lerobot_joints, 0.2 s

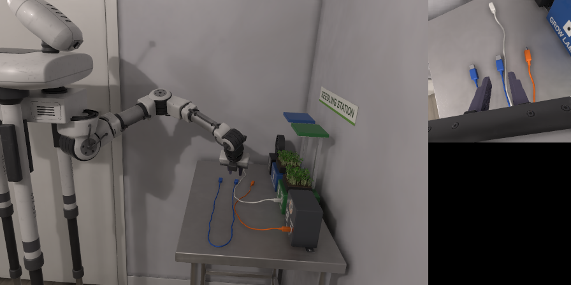R joints -50 109 104 96 -76 -93 -120, 806 165 73, 15 57 -81, 97 -25 0, 31. Torso joints 608. Camera 657 -1081 612, 4 95 -32, 100 -2 5
{"j1.pos": -50.2, "j2.pos": 108.9, "j3.pos": 104.0, "j4.pos": 95.9, "j5.pos": -76.0, "j6.pos": -92.5, "j7.pos": -120.1, "grip.pos": 28, "t1.pos": 607.9}

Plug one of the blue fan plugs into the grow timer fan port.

{"j1.pos": -50.3, "j2.pos": 108.6, "j3.pos": 104.3, "j4.pos": 95.8, "j5.pos": -75.7, "j6.pos": -92.2, "j7.pos": -120.0, "grip.pos": 28, "t1.pos": 607.9}
